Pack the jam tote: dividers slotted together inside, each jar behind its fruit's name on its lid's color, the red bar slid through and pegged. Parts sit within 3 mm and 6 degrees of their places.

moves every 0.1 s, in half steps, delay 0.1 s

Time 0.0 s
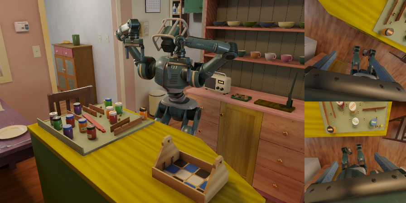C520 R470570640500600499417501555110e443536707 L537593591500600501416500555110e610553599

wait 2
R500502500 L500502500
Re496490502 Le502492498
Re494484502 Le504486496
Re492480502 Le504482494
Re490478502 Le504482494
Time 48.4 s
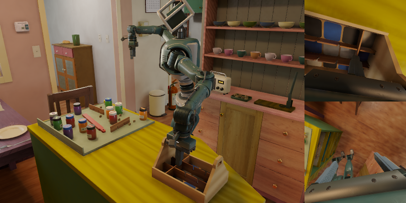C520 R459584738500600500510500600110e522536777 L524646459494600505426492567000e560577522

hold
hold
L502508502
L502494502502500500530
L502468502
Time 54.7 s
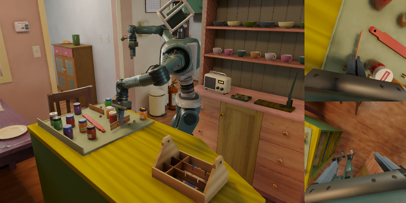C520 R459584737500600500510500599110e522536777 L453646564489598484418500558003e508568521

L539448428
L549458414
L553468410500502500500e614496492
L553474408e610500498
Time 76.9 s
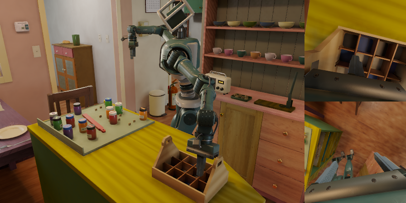C520 R459584738500600500510500599110e522536777 L541645439491597479426508566000e560583524

L502516502
hold
L502514502
L502504502
L502492502502500500540
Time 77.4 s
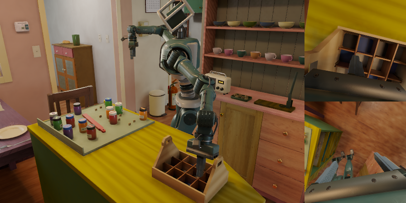C520 R459584738500600500510500599110e522536777 L541645439491597479426507567000e560583524

L502464502502500500540
L500434502500500500540
L494410506500500500540
L486400513500502500540
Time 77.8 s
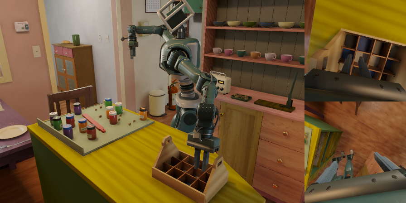C520 R459584737500600500510500599110e522536777 L541634440491597479426507567030e564578524

L469402525500506502536
L451414538500510502500
L434436551500512500500
L420456559502514500500
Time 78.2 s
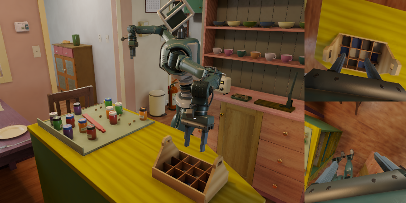C520 R459584737500600500510500599110e522536777 L534617446489597480429507570061e568573525

L414478565502516500500
L413494567502516500500
L413506569502516500500
L411508569502518502500
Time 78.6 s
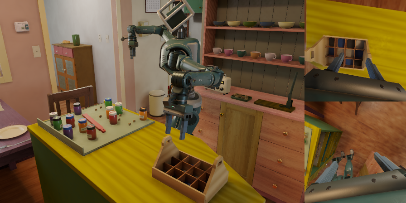C520 R459584737500600500510500599110e522536777 L514614461488598482438507579066e570572526

L415510571500518502500
L415508573500518502500
L417508575502518500500
L419508577502516500500e476506489
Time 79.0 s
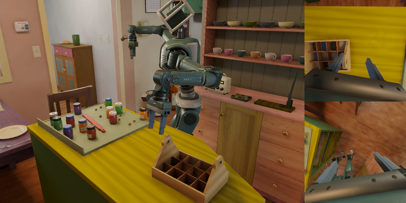C520 R459584737500600500510500599110e522536777 L497615477485598484449506586066e568573525

L423510581502516500500
L425510583502516502500
L427510585502518502500
L429510587502518500500
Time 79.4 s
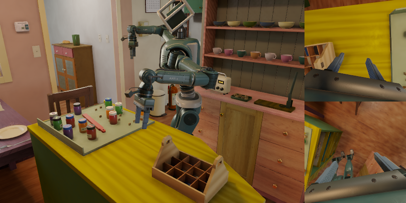C520 R459584737500600500510500599110e522536777 L483617492483598487458505591066e563573523

L431510589502518500500e459496486
L433510591502516500500e455498486
L435510593502516502500e449492486
L440510594502518502500e446490488
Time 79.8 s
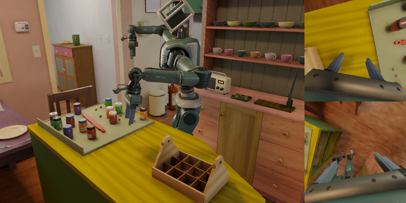C520 R459584737500600500510500600110e522536777 L467619513482598490471504596066e552571519

L442510598502518500500e440490488
L442508598500516500500
L446512598500516500500
L448510600502518502500
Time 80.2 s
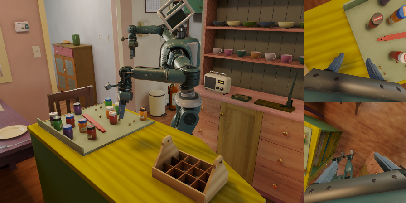C520 R459584737500600500510500599110e522535777 L457621531481598492481504598066e542569518

L452508600502518502500
L452508604502518502500
L456510606502518500500
L458510608502516500500
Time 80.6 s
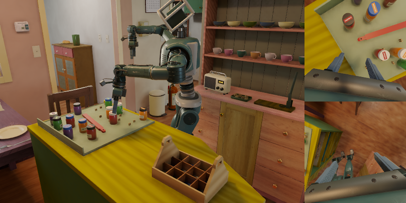C520 R459584737500600500510500599110e522535777 L447623552480598496494503600066e526565517

L460508606502516500500
L462506608502518500500
L464506607502518500500
L466506609502516500500
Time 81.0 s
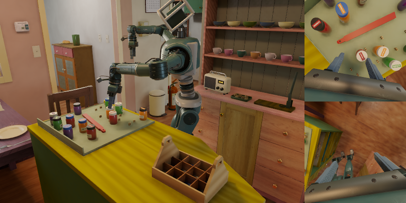C520 R459584737500600500510500599110e522535777 L439625575480598499506502600066e506561522

L470508609502516500500e414490549
L472508611502518500500e414488559
L472506611502518502500e420490563
L472504611502516502500e425498569
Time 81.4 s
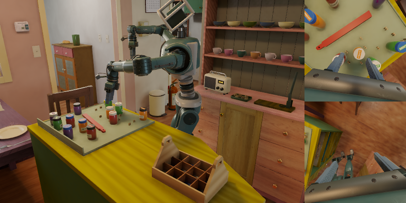C520 R459584737500600500510500599110e522535777 L433627597480598502518502598066e487559533

L474506611502516500500e429498575
L474508611502516500500e431500585
L474510609502512500500e439504586
L476512607502508500500e447508586
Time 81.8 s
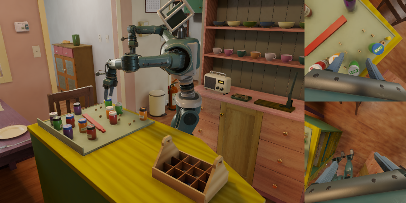C520 R459584737500600500510500599110e522536777 L426628623481598505530501595066e468559553

L480518593502506500500e457512582
L483520573
L490520542
L497518518
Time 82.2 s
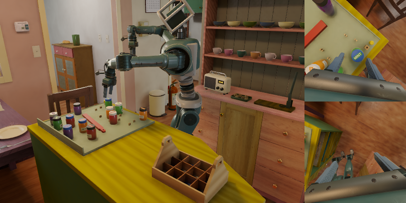C520 R459584737500600500510500600110e522536777 L423632638481598506532500595066e462561565

L500512504
L500506502
hold
hold
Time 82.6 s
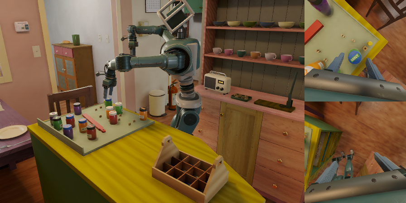C520 R459584737500600500510500600110e522536777 L423634639481598506532500595066e461563568

hold
L500508498
L500516498502502500500
L500524500
L500528500500500500490
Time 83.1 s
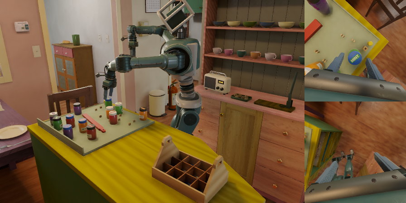C520 R459584737500600500510500599110e522536777 L423637639481598508533499594066e461564567

L500526500
L500520500
L500510500
hold
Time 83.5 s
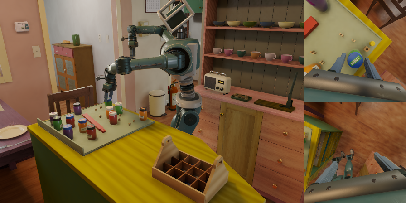C520 R459584737500600500510500599110e522536777 L423641639481598507533499594056e461567568

hold
L500500500500500500477
hold
hold
hold
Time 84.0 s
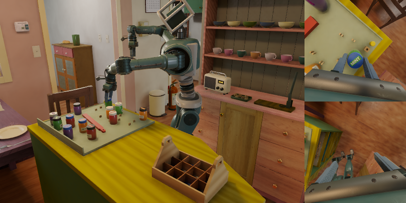C520 R459584737500600500510500599110e522536777 L423641639481598507533499594044e461567568

hold
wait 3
L500490500
L500476500
L500454494
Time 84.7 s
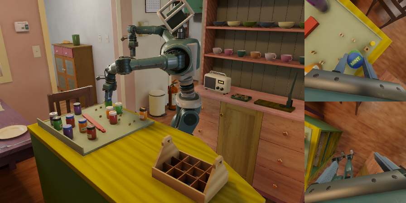C520 R459584737500600500510500599110e522536777 L423639639481598507533499595043e461566568

L503440482e509462478
L508434454
L513436427500502500500
L518446407
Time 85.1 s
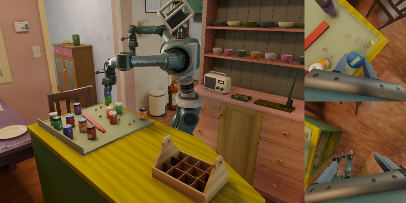C520 R459584738500600500510500599110e522536777 L424626630481598507533499594043e465559559

L520456399500502498500
L522468397
L522474395500504500500e569492419
L522478395
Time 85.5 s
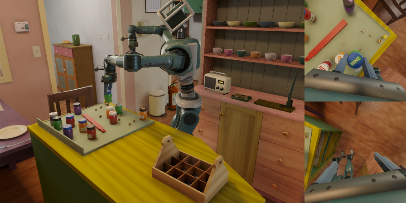C520 R459584737500600500510500599110e522536777 L429618609481598508535499594043e478557541

L524478393498504500500
L526478391
L526476395
L530476395500502500500
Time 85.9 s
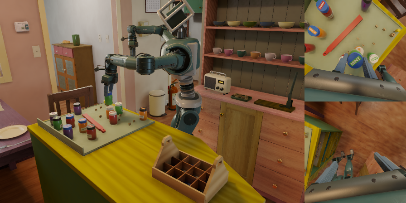C520 R459584737500600500510500599110e522536777 L433614590481598508537499593043e491557530

L532474397498504500500
L534474399498504498500
L536474401498504498500
L538474400
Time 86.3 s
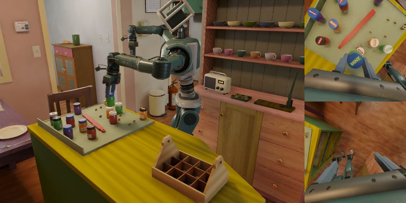C520 R459584737500600500510500599110e522536777 L441608566481598509540499592043e514561520

L542472400500502500500
L544470402500502500500
L546470404500504500500
L548470406e564526498
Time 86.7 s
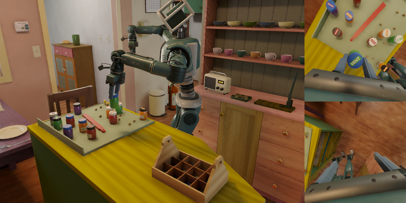C520 R459584737500600500510500599110e522536777 L449603548481598509541499591043e526564517

L552470406500502498500e554530502
L555472408500504498500
L555472410
L559474412
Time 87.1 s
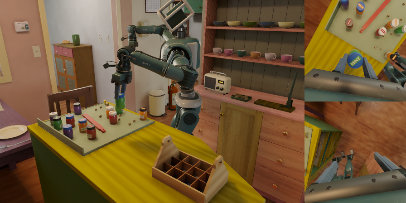C520 R459584737500600500510500600110e522535777 L460597529481598510544499590043e538570517

L561470416498502500500
L563470418500504500500e538492505
L565472417500504500500e546478506
L569474417500504498500e544468506
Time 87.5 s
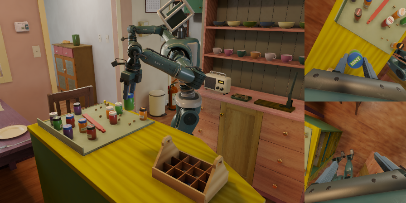C520 R459584737500600500510500599110e522536777 L472591511481598511546499589043e547572518

L571472419498504500500e546462508
Re500502500 L571474421498504500500e544454510
L573474423e539448513
L575476427500504500500e533444513
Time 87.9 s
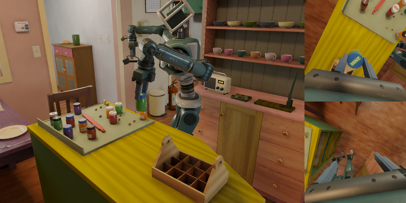C520 R459584737500600500510500600110e522536777 L487586494482598511548499588043e557564520

L575476427e527438515
L577482427498504500500e523436517
L579490427e513450514
L577510429498504500500
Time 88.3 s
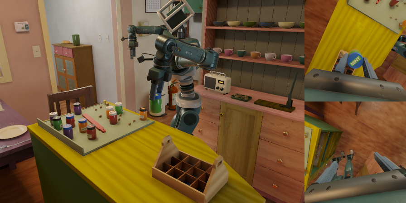C520 R459584737500600500510500599110e522536777 L503582479482598511550500587043e563551524

L572534433
L558564446500504500500
L543586460
L525600475500502498500
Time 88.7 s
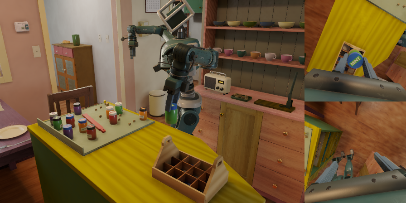C520 R459584737500600500510500600110e522536777 L517590466481598511552500585043e563551524

L513606485498502498500
L504608494
L502606498500502500500
L500594500
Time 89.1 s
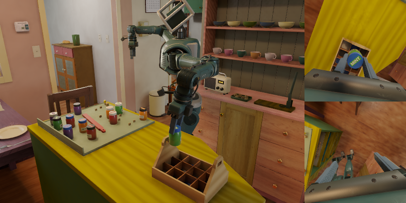C520 R459584737500600500510500599110e522536777 L519613463482598511553500585043e564559523

L498576500
L498550500
L500530500
L502512500
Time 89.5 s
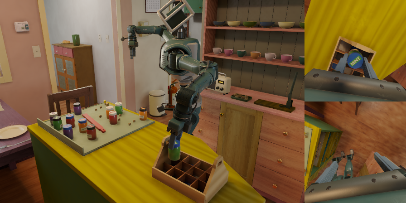C520 R459584737500600500510500599110e522536777 L519627463482598512554500584043e564565523

L502504500
hold
hold
L496504506
L492508510
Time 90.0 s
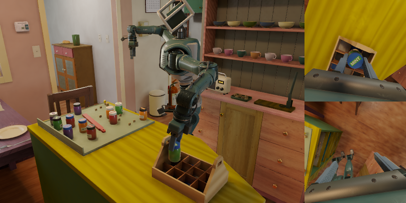C520 R459584737500600500510500599110e522536777 L519628463482598512554500584043e564566523

L492520510
L494530506
L496536502
L498536500
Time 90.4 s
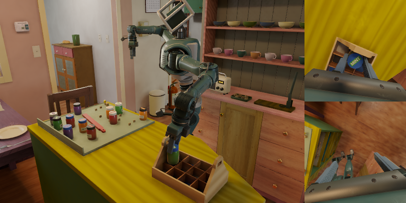C520 R459584737500600500510500600110e522536777 L518634465482598512553500585043e564568523

L500534500
L502530500
L500522500
L500514500500500500510
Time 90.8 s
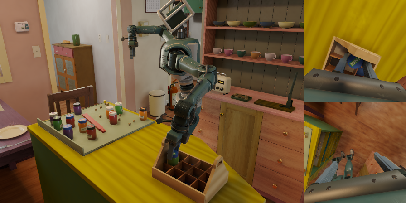C520 R459584737500600500510500600110e522536777 L518641465482598512553500585043e563570523

L500506500500502500509
hold
hold
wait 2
L500490500
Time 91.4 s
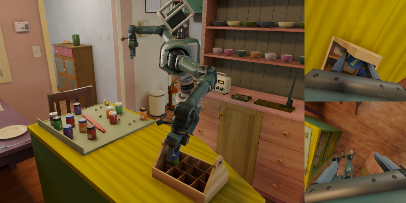C520 R459584737500600500510500599110e522536777 L518641465482598512554500584052e563570523

L500476500
L500452502
L502432502500498500514
L500410502
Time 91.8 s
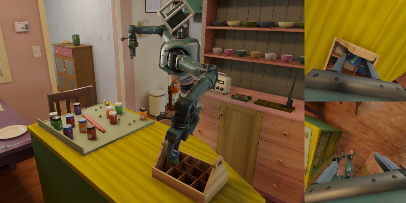C520 R459584737500600500510500599110e522536777 L518634465482598512554500584052e564568523

L494400508500500500500
L471416533500504500500
L448444558500506500500
L433474577498510498500
